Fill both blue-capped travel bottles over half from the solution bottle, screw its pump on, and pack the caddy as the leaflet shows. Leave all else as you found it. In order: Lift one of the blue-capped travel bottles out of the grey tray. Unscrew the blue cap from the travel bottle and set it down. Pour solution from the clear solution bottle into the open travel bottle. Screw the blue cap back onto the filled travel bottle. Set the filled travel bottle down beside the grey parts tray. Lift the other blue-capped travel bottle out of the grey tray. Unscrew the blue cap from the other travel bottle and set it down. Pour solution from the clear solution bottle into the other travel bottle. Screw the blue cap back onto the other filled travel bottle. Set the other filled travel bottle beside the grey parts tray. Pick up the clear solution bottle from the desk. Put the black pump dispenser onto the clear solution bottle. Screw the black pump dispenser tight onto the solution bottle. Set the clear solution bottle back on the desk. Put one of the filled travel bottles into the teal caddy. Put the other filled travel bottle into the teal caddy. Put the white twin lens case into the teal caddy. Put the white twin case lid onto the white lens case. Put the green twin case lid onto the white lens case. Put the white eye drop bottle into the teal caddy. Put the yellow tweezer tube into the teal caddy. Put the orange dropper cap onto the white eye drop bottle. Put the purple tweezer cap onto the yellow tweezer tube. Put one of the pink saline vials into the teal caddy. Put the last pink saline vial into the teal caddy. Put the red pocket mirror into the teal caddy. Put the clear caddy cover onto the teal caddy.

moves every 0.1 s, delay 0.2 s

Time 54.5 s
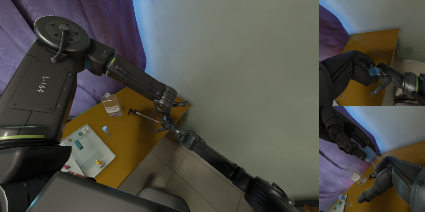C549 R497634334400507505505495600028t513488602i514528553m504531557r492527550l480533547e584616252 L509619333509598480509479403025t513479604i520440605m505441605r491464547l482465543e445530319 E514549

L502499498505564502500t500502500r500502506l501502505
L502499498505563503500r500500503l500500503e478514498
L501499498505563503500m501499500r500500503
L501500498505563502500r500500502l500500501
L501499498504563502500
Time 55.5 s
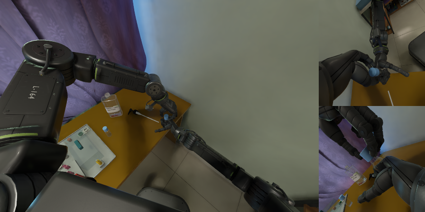C549 R497634334400507505505495600028t513488602i514528553m504531557r492527550l480533547e585616252 L509619333483598512405480525029t513482604i520440605m506439605r492466555l481466549e429541319 E514549

L499499497505564503500e523509506
L499499498505564503500e526502505
L499500498505564503500e530492504
L499500499505564504500e535480502
L498499499505564504500e538472500
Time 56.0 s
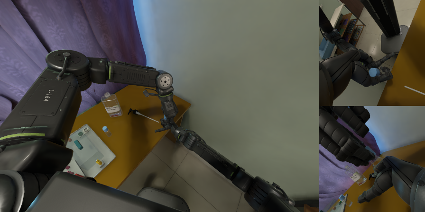C549 R497633334400507505505495600028t513488602i514528553m504531557r492527550l480533547e585616252 L509618333500596529469472591029t513482604i520440605m506439605r492466555l481466549e437547321 E514549

L498499500505560504500e535473498
L498499500504542503500
L499499500502521502500
hold
hold
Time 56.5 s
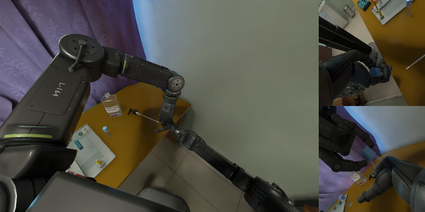C549 R497634334400507505505495600028t513488602i514528553m504531557r492527550l480533547e584617252 L509619333520594526547467582029t513482604i520440605m506439605r492466555l481466549e449539321 E514549

L499500499
Lt500498500i500501500m500502500l501501501
L499500499t500493500i500507500m500508500
L499500500500498500500m500506500
L499500500500497500500t500495499i499501500m499502499
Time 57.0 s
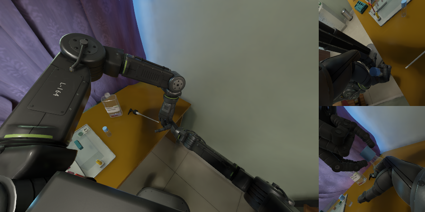C549 R497634334400507505505495600028t513488602i514528553m504531557r492527550l480533547e584616252 L509619333520594526549467581027t513481604i520441605m506440605r492466555l482467550e451538321 E514549

L500500500500492500500t501490497i499502499m499502498r500500498l500500498e502500500
L501500499499473499500t502484495i499505498m499505497
L502499498497453497500t502486496i499506498r500500498l501500498e487498499
L501499498496438496500t502485496i499508498m500508498r500500498l501499498
L501499499495433496500r500500498e478496498
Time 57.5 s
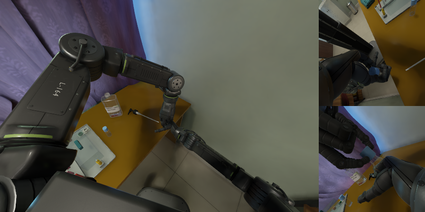C549 R497634334400507505505494600028t513488602i514528552m504531557r492527550l480533546e584617252 L509619333515595529532468589018t512476604i520444605m505444604r492466553l482467548e450538321 E514549

L501499500495432496500r500500498l500500498e474501498
L502499500495432496500t503484495r500500498l500500498
L501499500496431496500e474496495
L501499501496431497500r500500498l500500498e476497495
L501499501496431496500e476501495
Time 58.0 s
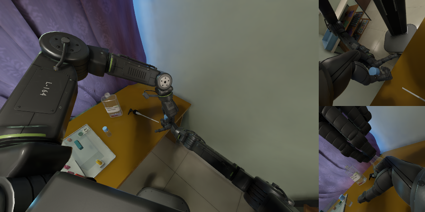C549 R497634334400507505505494600028t513488602i514528552m504531557r492527550l480533547e584617252 L509619333491596525439474575018t511476604i520445605m505445604r492466550l482467545e440537320 E514549

L500499500495432496500e479505496
L500499501496432496500r500499498l500499499e483505497
L500499501496431496500
R501499499 L500499501496431496500
L500499500496431496500
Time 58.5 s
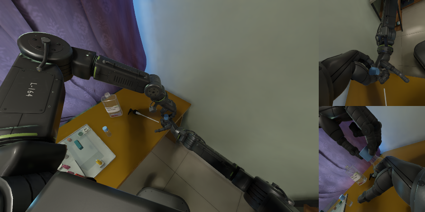C549 R497634334400507505505495600028t513488602i514528552m504531557r492527550l480533547e585617252 L509619333480598501403480486018t512476604i520445605m505445605r492465548l482466543e431537318 E514549

L499499500497431496500
L499499501497431497500e515506505
L498499500496431497500e522504506
L498499500496432497500e529497505
L498499499496432498500e536487503
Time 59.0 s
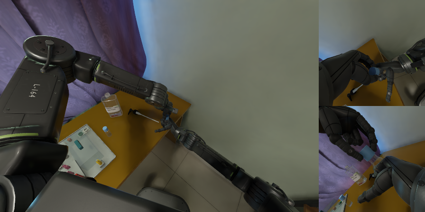C549 R497633334400507505505495600028t513488602i514528552m504531557r492527550l480533546e585616252 L509618333497598480463481409018t511476604i520445605m505445605r492465547l482466543e432538319 E514549

L498500498496432498500e542479500
L498499498496431498500e544475497
L498499497496435498500e541476495
L499499498498454499500t504485495r500499499l500499500
Le516492497
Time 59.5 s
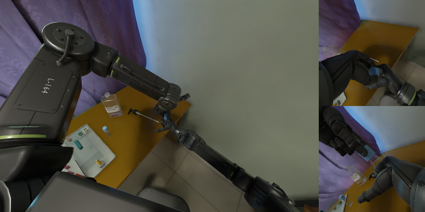C549 R497634334400507505505495600028t513488602i514528552m504531557r492527550l480533546e584616252 L509618333525596486565472429018t511475604i520445605m505445605r492465547l482466543e449531319 E514549

hold
hold
hold
L500499499499501500500t503489497i499505499m500505498
L500499499499505501500t501496499i500502499m500502499
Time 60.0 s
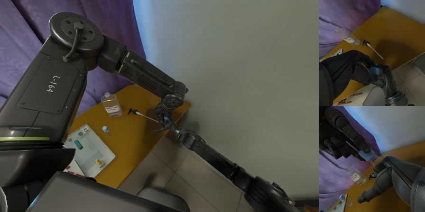C549 R497633334400507505505495600028t513488602i514528552m504531557r492527550l480533546e585616252 L509618333527596490578472444017t512475604i520445605m505445605r492464547l482465543e453528318 E514549

L500499500501523501500t500501500i500499500m500499500
L501499500503542502500t500501500i500499500e490496499
L501499500504556502500t500502500i500498500m500498500e480499500
L501499499504561502500t500502500i500498500m500497500e470508502
L501499499504562502500t500502500i500498500m500497500e463516503
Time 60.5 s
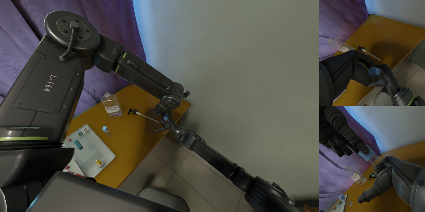C549 R497633334400507505505495600028t513488602i514528552m504531557r492527550l480533546e585616252 L509618333521596484557474422021t512477604i520443605m505443605r492464547l482465543e452528318 E514549

L502499499504563502500i500499500
L502499499504563501500t500502500i500499500r500501501l500500502e465516499
L502500499504563501500t500502500i500499500m500499500r500502505l500502504
L501500498504563501500i500498500r500501504l500501503e471516498
L501499498505563501500t500502500r500501506l501501504
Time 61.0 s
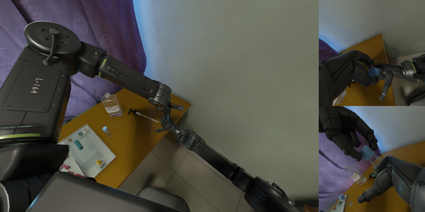C549 R497634334400507505505495600028t513488602i514528552m504531557r492527550l480533546e585616252 L510618333498598479468480407026t512480604i520441605m505440605r492465547l481465544e438532319 E514549

L501499498505562501500l501501503e483512499
L501499498505562499500r500500504e487517500
L500499498505563495500l500500501
L499499498504560491500l500500501
L499499498503542492500
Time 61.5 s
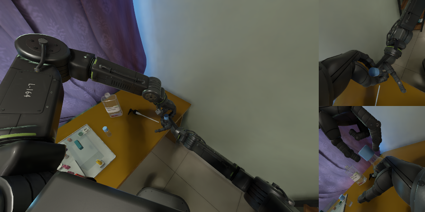C549 R497634334400507505505495600028t513488602i514528552m504531557r492527550l480533546e585617252 L509618333483598497406483472030t512482604i520439605m505440605r492466555l482467549e429537318 E514549

hold
L500499499500506498500
L501499499
hold
Lt501498500i500501500m501502500
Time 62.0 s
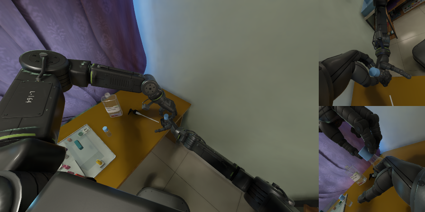C549 R497634334400507505505495600028t513488602i514528552m504531557r492527550l480533546e585616252 L509618333492599507402491517030t512482604i520439605m505440605r492466555l482467550e424546318 E514549

L500500499500499500500t501493500i500507500m501508500
L499500499500498500500t500489500i500511500m500510500
L499499499500497500500t500498500i499500500m500501500
L500499499500493500500t501493498i499500499m500501498r500500498l500500499
L500499499498477500500t502487496i499503498m500504497l500500498
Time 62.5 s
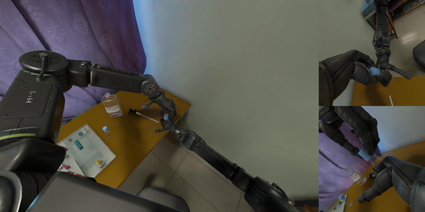C549 R497634334400507505505495600028t513488602i514528552m504531557r492527550l480533546e585617252 L509618333492600506402491516019t512477605i521446605m505446606r492466555l482467550e424546317 E514549

L500499500497459499500t502485495i499506498m499507497r500500497l501500498
L500499499496447499500t502485496i499508499m499508498l501500498
L500499499496443498500r500500498l501500498
L501499499496442498500i499508498r500500498l500500498e506504503
L500499500496441498500m500508497r500500498l500500498
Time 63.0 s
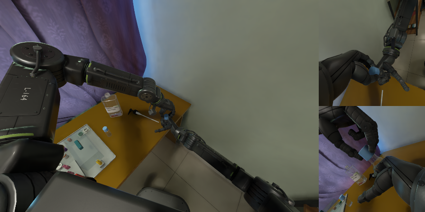C549 R497634334400507505505495600028t513488602i514528552m504531557r492527550l480533546e585617252 L509618333491600498406491467017t513475604i520445605m505445605r492466552l483467547e424541317 E514549

L500499500496441498500
L500499500496441498500t502485495i499506498r500500498l500500498e522509508
L500499500495441499500e531499509
L499499499495441499500e543478506
L499499498495441500500i499507498r499499498l500499499e552464503
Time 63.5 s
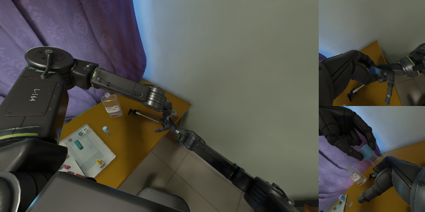C549 R497634334400507505505495600028t513488602i514528552m504531557r492527550l480533546e585616252 L509618333504599486474488404017t513475604i520445605m505446605r492466549l482467544e431544319 E514549

L499499498496444500500e555457497
L499498499498461500500e540469496
L499499499499480501500
hold
hold
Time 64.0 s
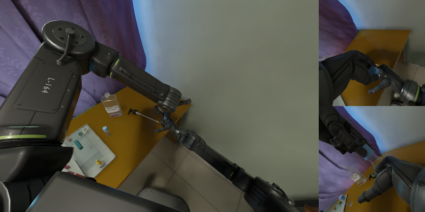C549 R497634334400506505505495600028t513488602i514528552m504531557r492527550l480533546e584617252 L509618333515598487539482410017t513475604i520445605m505446605r491465548l482466543e446532320 E514549

hold
L500499499
L500497499
L499494499
L499493499
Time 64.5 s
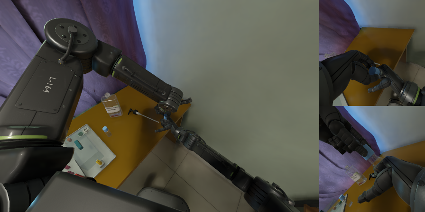C549 R497634334400507505505495600028t513488602i514528552m504531557r492527550l480533546e584616252 L509618333514598487542482411017t513475604i520445605m505446605r491465548l482466543e449531319 E514549

L499494499
hold
hold
hold
L492497494500505500500
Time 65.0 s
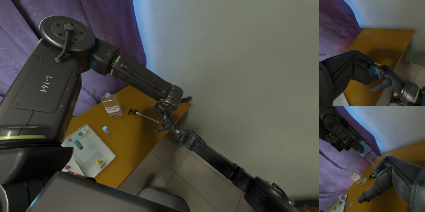C549 R497634334400507505505495600028t513488602i514528552m504531557r492527550l480533546e584616252 L509616333514598487542482411017t513475604i520445605m505446605r491465548l482466543e448530319 E514549

L482498488501512501500
L467509481502522502500e469496495
L457523478502530502500e460507495
L453534485501536502500e443525495
L454539499501539502500e430542491
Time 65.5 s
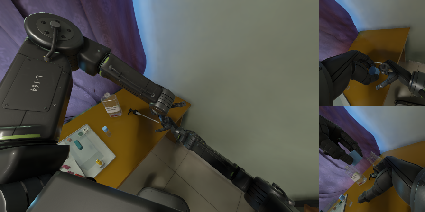C549 R497634334400507505505495600028t513488602i514528552m504531557r492527550l480533546e584616252 L501617329510599487526484405017t513475604i520445605m505446605r491465548l482466543e442528318 E514549

L459540520502540503500e430550486
L465540536504540502500e441548482
L471542544504537502500e459547484
Re500500501 L477547541504532501500t500486496i499508498r500499499l500499499e475544489
L485549528503522501500e490545494
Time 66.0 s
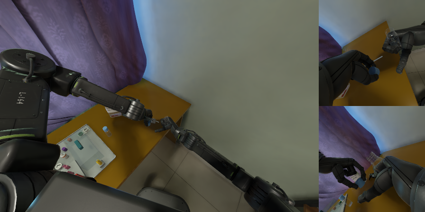C549 R497634334400507505505495600028t513488602i514528552m504531557r492527550l480533546e585616252 L483636337497599487463487408016t513475604i520445605m505446605r491465547l482466543e412548312 E514549

L493549514502513500500e497544496
L498542504e504537499
L500533500
L501519499
L502508499
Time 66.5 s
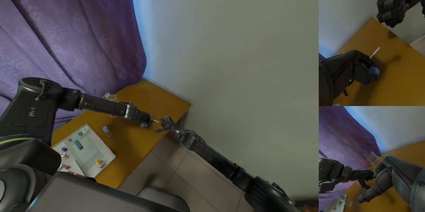C549 R497634334400507505505495600028t513488602i514528552m504531557r492527550l480533546e585616252 L478656344494599490444488418017t511475604i520445605m505446605r491465547l482465542e410564310 E514549

hold
hold
Lt502486495r500499500
L500499499501500500500
hold
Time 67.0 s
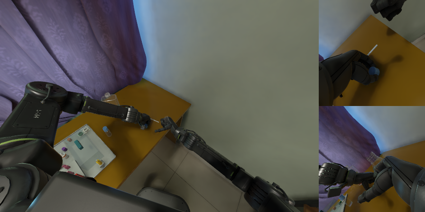C549 R497634334400507505505495600028t513488602i514528552m504531557r492527550l480533546e585616252 L478658344494599490444489418017t511475604i520445605m505446605r491464547l482465542e411566310 E514549

L501501500
L501503500
L501505500
L501506500
L501506500
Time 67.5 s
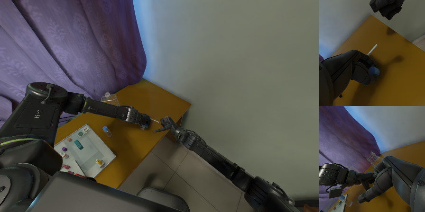C549 R497634334400507505505495600028t513488602i514528552m504531557r492527550l480533546e585616252 L478659344494599491444489418016t512475604i520445605m505446605r492464547l482465542e411567310 E514549

L500499499
Lt503485495m500506498
hold
hold
hold
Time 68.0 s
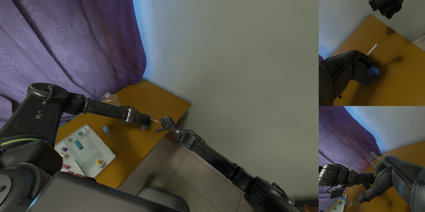C549 R497634334400507505505495600028t513488602i514528552m504531557r492527550l480533546e585616252 L479660345494599491444489418017t512475604i520446605m505446604r492464547l482465542e411567311 E514549

hold
Lt501489497i499506498m500505498
Lt500496499i500502499m500502499
Lt500501500i500499500m500499500
Lt500501500i500499500m500499500
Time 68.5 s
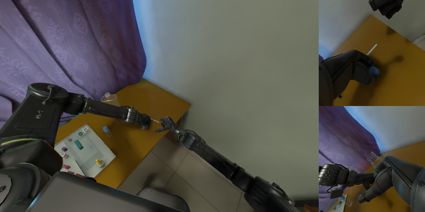C549 R497634334400507505505495600028t513488602i514528552m504531557r492527550l480533546e585616252 L479660345494599491444489418017t513475603i520445605m505446605r492464547l482465542e411567310 E514549

Lt500502500i500498500m500498500
Lt500502500i500498500m500498500
Lt500505500i500495500m500495500r500501501l500500501
Lm500495500l500501503
Lt500504500r500502505l501502505
Lt500502501r500501503l500501503
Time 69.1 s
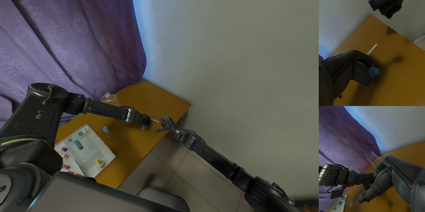C549 R497634334400507505505495600028t513488602i514528552m504531557r492527550l480533546e585616252 L479660344494599491444489418024t512479604i520441605m505442605r492464547l482465542e411567310 E514549

Lt500502501r500501506
Ll500500501
Lr500500504
hold
L500497499l500500501
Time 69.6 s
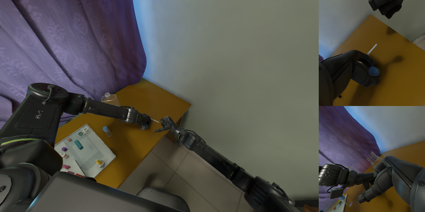C549 R497634334400507505505495600028t513488602i514528552m504531557r492527550l480533546e585616252 L479660344494599491444489418032t512484605i520439605m505438605r492466554l482467547e411567310 E514549

L500485499l500500501
L500471499l500500501
L501463498l501500501
L501464498l501501502
L501476498l500500501
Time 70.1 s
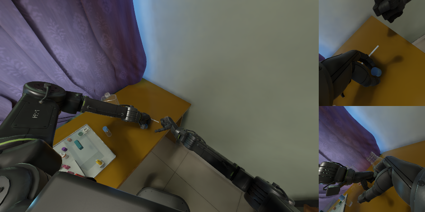C549 R497634334400507505505495600028t513488602i514528552m504531557r492527550l480533546e585616252 L478654344494599491444489418033t512484605i520439605m505438605r492466556l482467548e409563309 E514549

L500488499l500500501
hold
hold
hold
Li500499501
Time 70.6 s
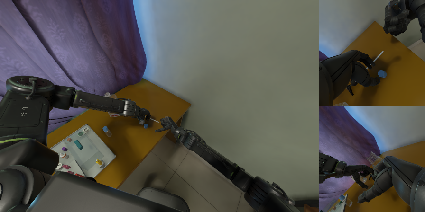C549 R497634334400507505505495600028t513488602i514528552m504531557r492527550l480533546e585616252 L478646344494599491444489418033t512484605i520439605m505438605r492466556l482467550e407560309 E514549

Lt500503501i500495502m500498501
Lt500511501i499487502m500491502r500503510l501501503
Lt500520500i498481500m499482501r499490534l501500521
Lt501522498i498480498m498477500r497461545l498480538
Lt501516498i498486497m498481499r498446533l493451533
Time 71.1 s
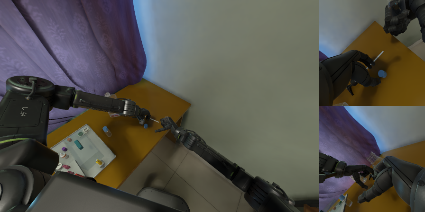C549 R497634334400507505505495600028t513488602i514528552m504531557r492527550l480533546e585616252 L478646344494599491444489418041t512488605i520432607m505435606r492467558l482467551e407560309 E514549

Li499493498r499455511l494451515
Lm500496499r500480499l497466496
Lr500491498l500488495
Ll500494497
hold
